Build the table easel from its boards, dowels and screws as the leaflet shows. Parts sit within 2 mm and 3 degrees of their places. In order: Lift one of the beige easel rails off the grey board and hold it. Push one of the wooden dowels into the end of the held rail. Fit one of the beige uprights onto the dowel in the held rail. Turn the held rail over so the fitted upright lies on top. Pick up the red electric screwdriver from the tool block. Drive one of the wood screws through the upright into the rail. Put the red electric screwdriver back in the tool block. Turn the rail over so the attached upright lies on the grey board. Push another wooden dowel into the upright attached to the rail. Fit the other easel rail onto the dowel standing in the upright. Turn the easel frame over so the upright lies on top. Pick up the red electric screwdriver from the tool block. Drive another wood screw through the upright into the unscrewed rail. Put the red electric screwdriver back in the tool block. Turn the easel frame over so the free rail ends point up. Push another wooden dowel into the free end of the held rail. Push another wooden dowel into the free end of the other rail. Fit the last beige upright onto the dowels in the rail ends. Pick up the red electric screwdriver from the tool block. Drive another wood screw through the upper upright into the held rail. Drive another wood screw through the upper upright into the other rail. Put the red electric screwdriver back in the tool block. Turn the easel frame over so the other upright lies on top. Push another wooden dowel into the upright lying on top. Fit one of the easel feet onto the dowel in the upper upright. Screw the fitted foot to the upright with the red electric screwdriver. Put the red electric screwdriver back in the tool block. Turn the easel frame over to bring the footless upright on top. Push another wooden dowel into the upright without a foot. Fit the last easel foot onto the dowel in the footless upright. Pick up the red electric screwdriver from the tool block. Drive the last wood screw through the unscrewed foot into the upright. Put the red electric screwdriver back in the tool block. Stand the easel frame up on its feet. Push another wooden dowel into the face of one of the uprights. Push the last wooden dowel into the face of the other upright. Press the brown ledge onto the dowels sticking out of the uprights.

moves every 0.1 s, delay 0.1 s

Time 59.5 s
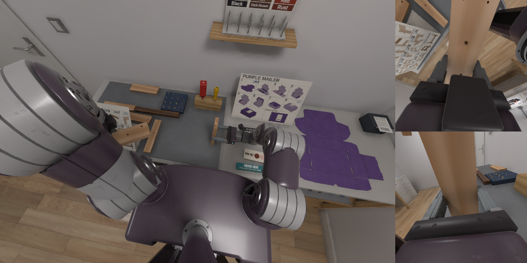C563 R522698354401499516516500599070e571637317 L427630311501600496537496407060e459531268 E510562

L547499527505498501500
L548499526505497500500
L549499526505496499500
L550499526505495498500
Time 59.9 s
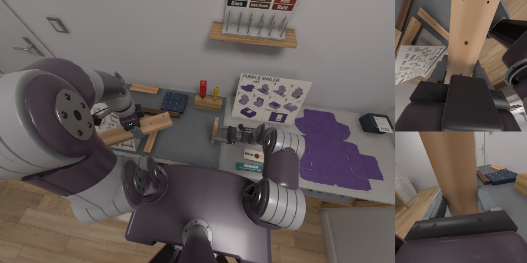C563 R521698354401499516516500599070e571637318 L447630323498600502540502408060e458531268 E510562

L549499525505493497500
L550498525505491496500
L550498524505490495500
L551499525504487494500
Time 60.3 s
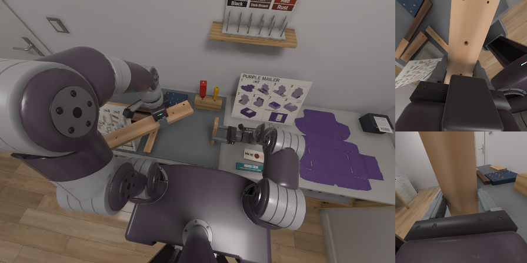C563 R521698354401499516516500599070e571637317 L469630334501600509551507414060e459531275 E510562

L550500525504485494500
L549504523503484494500
L548511521501481494500
L539523517497478495500
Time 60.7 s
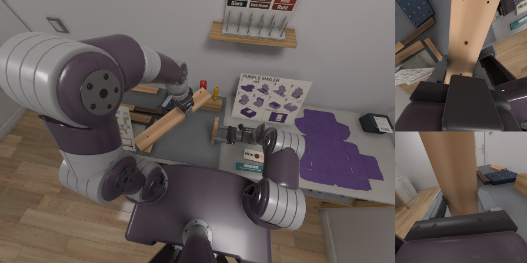C563 R521698354401499516516500599070e571637317 L490632345505599514571507430060e466533287 E510562

L530535512494475497500
L516542505492474500500
L506545500492474502500
L500538498493478502500
